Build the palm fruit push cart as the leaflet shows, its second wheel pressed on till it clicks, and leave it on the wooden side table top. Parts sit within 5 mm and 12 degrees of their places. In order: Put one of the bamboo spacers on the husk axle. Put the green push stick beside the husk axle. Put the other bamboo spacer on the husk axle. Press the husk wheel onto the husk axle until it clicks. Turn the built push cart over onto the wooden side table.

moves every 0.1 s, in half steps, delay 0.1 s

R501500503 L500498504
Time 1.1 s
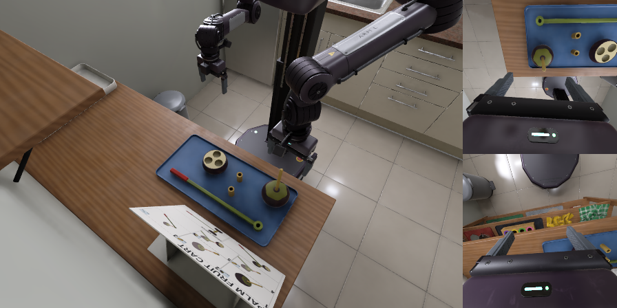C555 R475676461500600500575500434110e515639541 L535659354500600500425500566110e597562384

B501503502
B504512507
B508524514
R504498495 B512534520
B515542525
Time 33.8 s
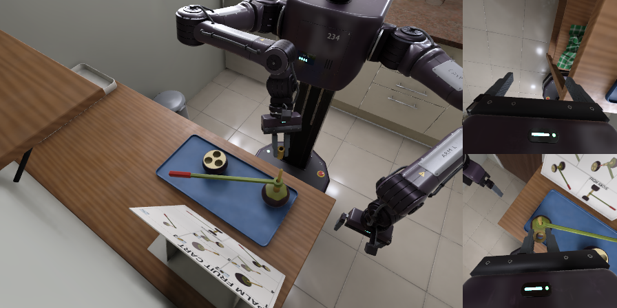C555 R532666365504587451400500492022e468599438 L591709314500600500414500551110e646612354

R504506450
R503506469
R501504487
R498506499
R499510504
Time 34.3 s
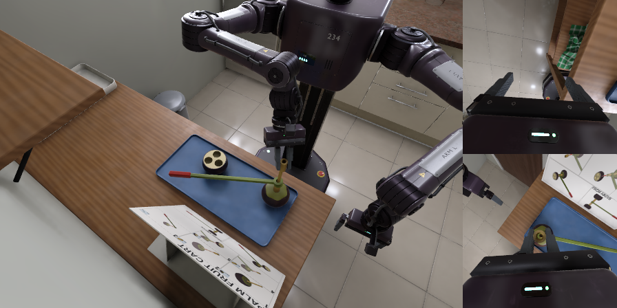C555 R533668354504587451400500492022e472600433 L591709314500600500414500551110e646612354

R499518504
R499536502
R499552502
R499558504
R500556504
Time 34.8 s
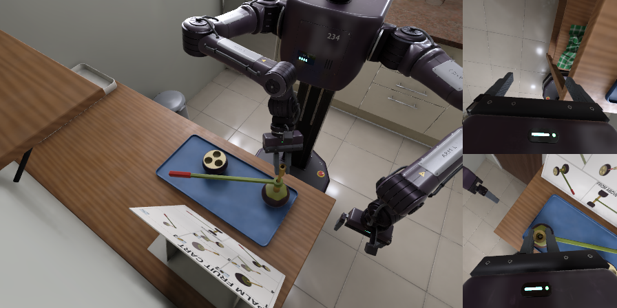C555 R533676354504587451400500492022e472605432 L591709314500600500414500551110e646612354

R500542504
R499524504500500500522
R499508502
hold
hold
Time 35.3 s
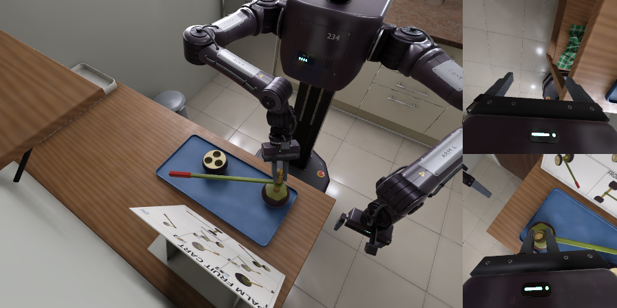C555 R533686354504587451400500492022e471610432 L591709314500600500414500551110e646612354

hold
hold
hold
hold
hold
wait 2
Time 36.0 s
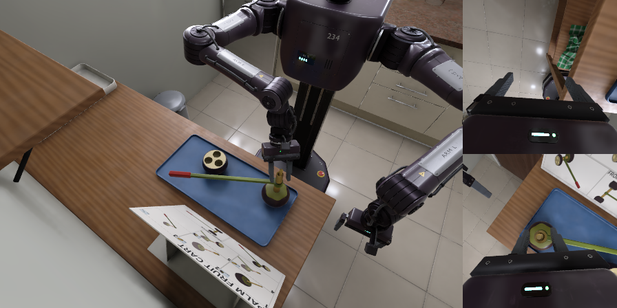C555 R533686354504587451400500492044e471610431 L591709314500600500414500551110e646612354

hold
R494488543
R484478580500502500540
R456490580503508499540e461486551
R428510564509514499540e461496556
R415524549511518500540e464510555
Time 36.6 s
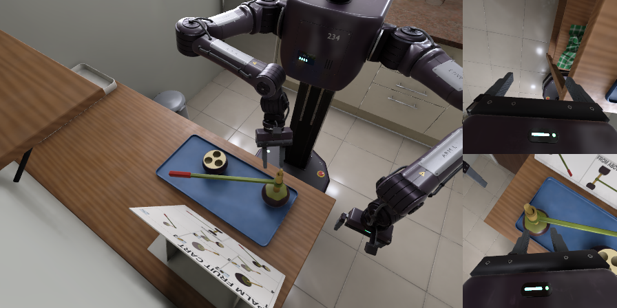C555 R526684368502588452400500496044e465608439 L591709314500600500414500551110e646612354

R411530541511518500540e468512556
R411530541513518499540e472510556
R411526541513518499532e475508559
R411526541511518500500e479506554
R411528541510516502500
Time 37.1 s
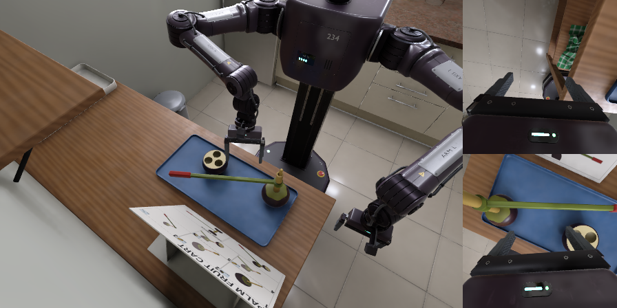C555 R501692379496593463401501513110e456610456 L591709314500600500414500551110e646612354

R411530541506510500500
R415530536
R430526531
R448520525
R466512517
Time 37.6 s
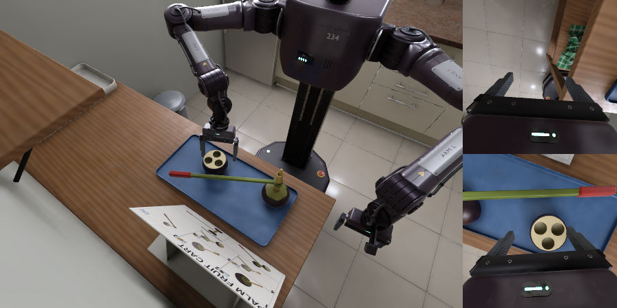C555 R479700388493594467402500519110e452614474 L591709314500600500414500551110e646612354

R481506510
R492502505
R497500503
hold
hold
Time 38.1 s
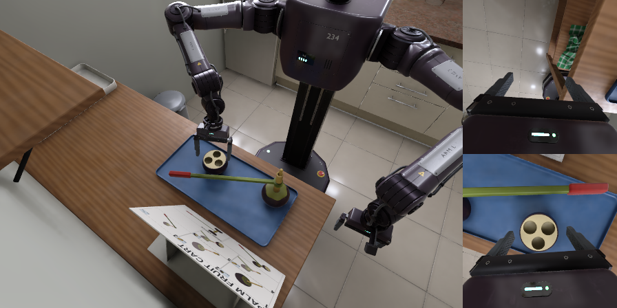C555 R475702390493594466402500519110e451615478 L591709314500600500414500551110e646612354

hold
R503512499500502500500
R503526499
R502528501
R501522503
R501512503
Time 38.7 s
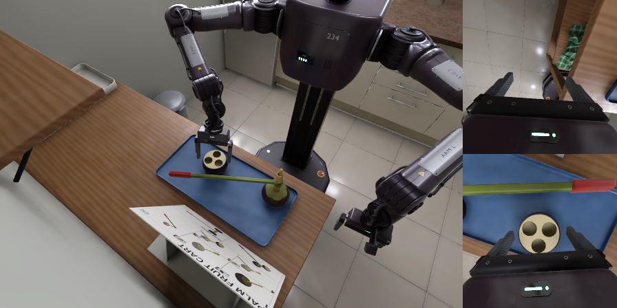C555 R475706389493594467402500520110e451616477 L591709314500600500414500551110e646612354

hold
hold
R501512503
R502528501
R502534501e501510485
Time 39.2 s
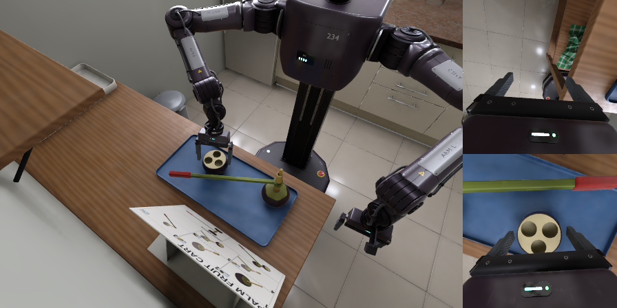C555 R476709389493594467402500520110e451617477 L591709314500600500414500551110e646612354

R502530501e501506485
R501516503
hold
hold
R501500503500500500460
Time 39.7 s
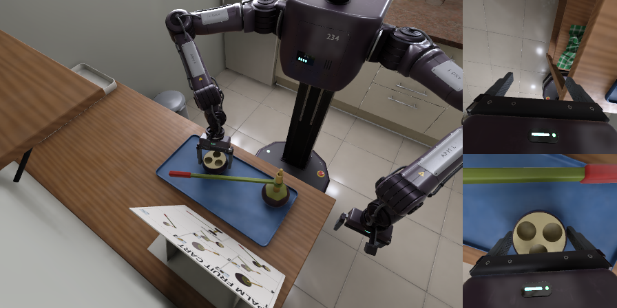C555 R476715389493594467402500520110e452619475 L591709314500600500414500551110e646612354

R499500502500500500460
R499498502500500500460
hold
hold
R501500503500500500460
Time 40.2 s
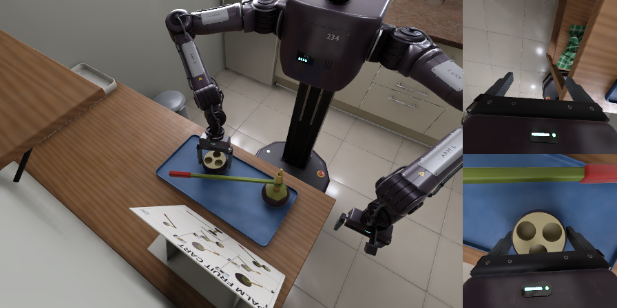C555 R476715389493594467402500520104e452619475 L591709314500600500414500551110e646612354

R501498503500500500490
R501498503500500500490
R501498503500500500490
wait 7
R502454501
R502410501
R507390498
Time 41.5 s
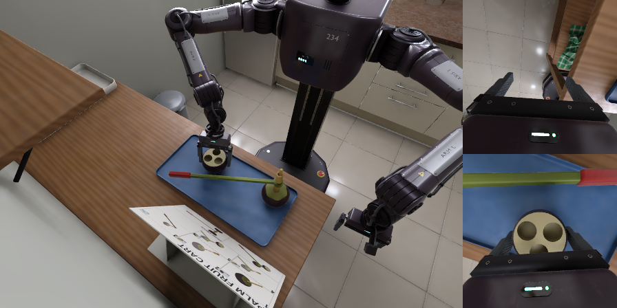C555 R476709389493594467402500520103e451618475 L590709314500600500414500551110e646612354

R520394497
R542406491
R567424483e508466445
R584442477e515462428
R595454476e519466422
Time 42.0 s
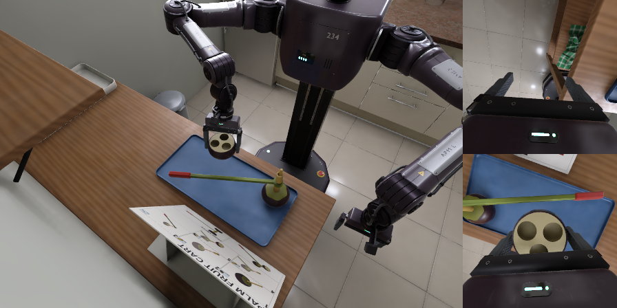C555 R487685386493594467402500520103e452609472 L591709314500600500414500551110e646611354

R596458479e529454419
R596458479e542430418
R594460478e554426420
R593460480e558436428
R594460478e566440433
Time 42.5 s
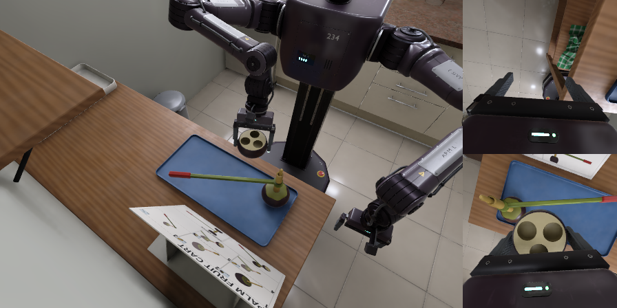C555 R516673379493594467402499520103e466589446 L591709314500600500414500551110e646612354

R591460479e570444441
R577466485e562456455
R558474488e554460471
R536482495e538472485
R520486499e521488489
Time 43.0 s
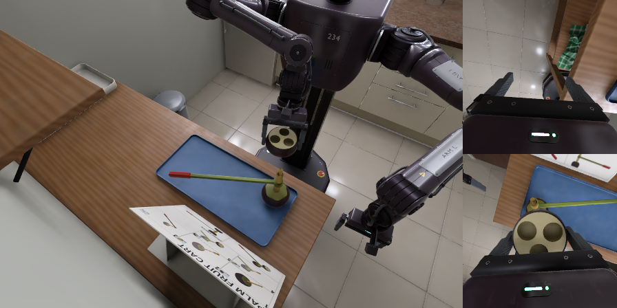C555 R535666375493594467402499520103e480578436 L591709314500600500414500551110e646612354

R508492501
R504496501
hold
hold
hold
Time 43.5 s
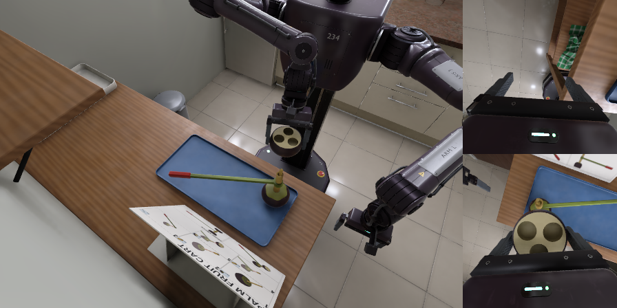C555 R537665374493594467402500520103e483576435 L591709314500600500414500551110e646612354

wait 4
R499498504
hold
hold
hold
R491496473
R484496440
R484498430
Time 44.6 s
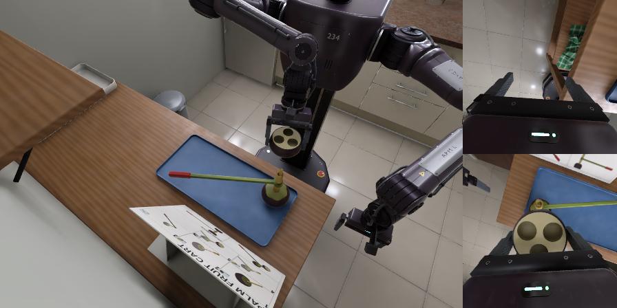C555 R535665369493594467402500520103e484577433 L591709314500600500414500551110e646612354

R485500432
R489500451
R491502473
R495504492
R498504499
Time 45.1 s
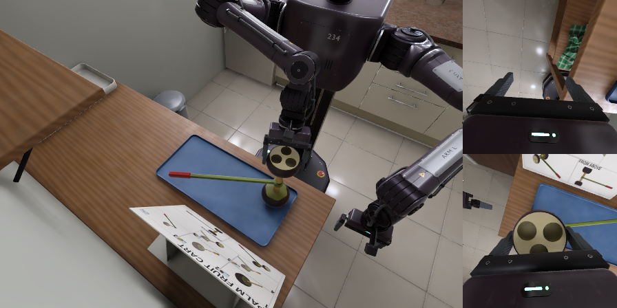C555 R532666355493594467402500520103e487580429 L591709314500600500414500551110e646612354

R499504502
R499504502
R501506503
R500504504
hold
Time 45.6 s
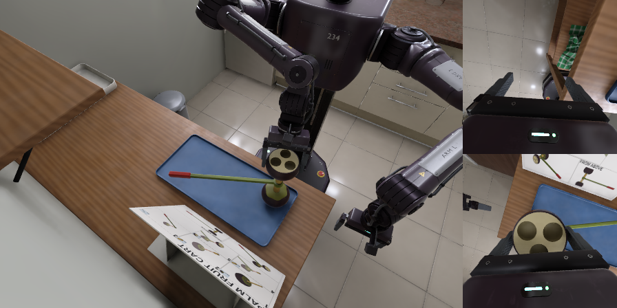C555 R532668355493594467402500520103e487581428 L591709314500600500414500551110e646611354

R499498504
R499498504
hold
R500500504
R500508504
R499516504
